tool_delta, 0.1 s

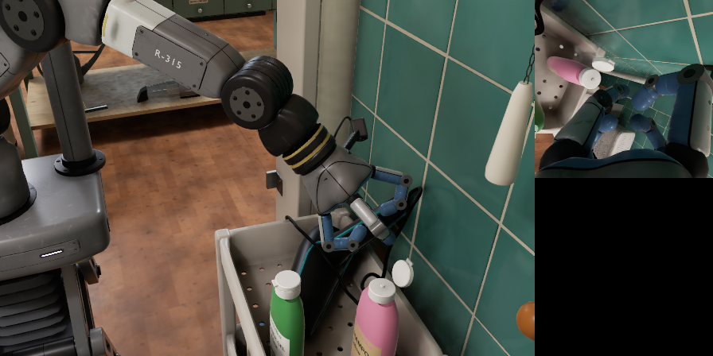R 140 407 498, 66 71 -23, 4 -34 -94, 6, tips 0 0 123, 19 0 91, 0 19 91, -19 0 91. Camera 1543, 0 54 84, 100 0 0

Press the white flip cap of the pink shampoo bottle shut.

R503495512500499500499t500500500i500500501m500500500r500500501
